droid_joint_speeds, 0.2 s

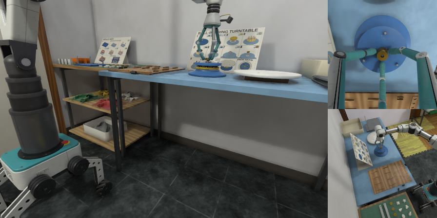R joints 107 69 -99 66 93 -91 -154, 582 -670 870, 0 0 -100, -88 48 0, 35, tips 0 -24 199, 20 12 199, -21 12 199. Torso joints 250. Base. Camera -275 -918 879, 81 49 -33, 52 -85 2

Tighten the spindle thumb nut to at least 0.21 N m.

[-0.01, 0.01, 0.03, 0.01, -0.02, 0.00, -0.03, 0.80, 0.000, 0.000, 0.000, 0.000, 0.000, 0.000, 0.000, 0.000, 0.000, 0.000, 0.000, 0.000, 0.00]
